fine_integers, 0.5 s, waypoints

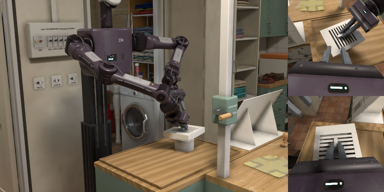R 531 126 129, -15 72 -68, 98 22 2, 11. L 442 193 196, 67 -24 -70, -33 -94 0, 29. Base. Camera 1708 -1192 648, -74 65 -20, 66 75 -2
53078,12618,12920,-15013,-18950,-6798,1112,44161,19319,19645,27466,-4681,11432,2867,0,0,0

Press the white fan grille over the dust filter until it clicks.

53278,12328,14673,-15332,-19145,-6419,0,44728,19586,19380,27472,-4668,11376,2867,3,-9,1
